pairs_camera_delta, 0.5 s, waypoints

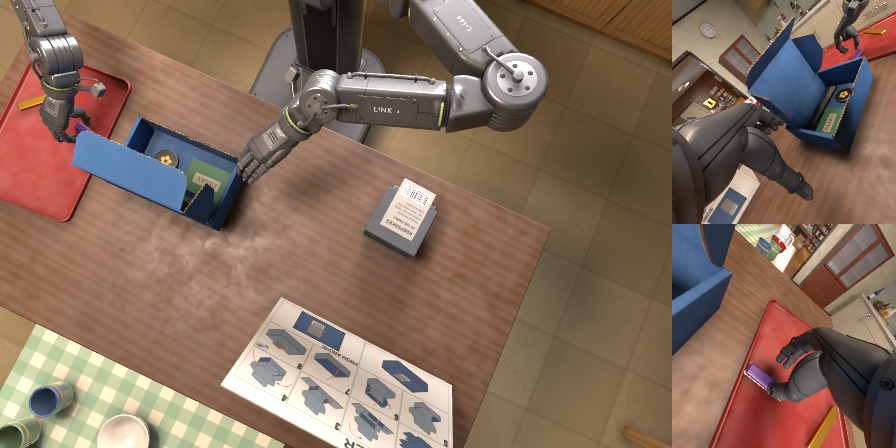R -566 -209 1023, -1 13 99, -59 80 -11, 28, tips 13 19 105, 20 59 105, 5 59 105, -9 34 55, -18 33 50. L -141 -131 894, -18 23 96, 83 -48 27, 81, tips 13 11 103, 18 -88 104, 4 -89 105, -10 -90 102, -24 -87 86. Base. Camera 1047, 1 -13 -99

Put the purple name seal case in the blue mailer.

R: position x=-3 y=+1 z=+43 rotation rx=+0.0 ry=+1.3 rz=+9.4 grip=-1 thumb thumb_x=+0 thumb_y=+0 thumb_z=+0 index index_x=+0 index_y=+0 index_z=+0 middle middle_x=+0 middle_y=+0 middle_z=+0 ring ring_x=+0 ring_y=+0 ring_z=+0 little little_x=+0 little_y=+0 little_z=+0 | L: position x=+0 y=+0 z=+0 thumb thumb_x=+0 thumb_y=+0 thumb_z=+0 index index_x=+1 index_y=-1 index_z=-1 middle middle_x=+0 middle_y=+1 middle_z=+0 ring ring_x=+0 ring_y=+0 ring_z=+0 little little_x=+0 little_y=-1 little_z=-1 | base forward=+0 left=+0 turn_left=+0.0
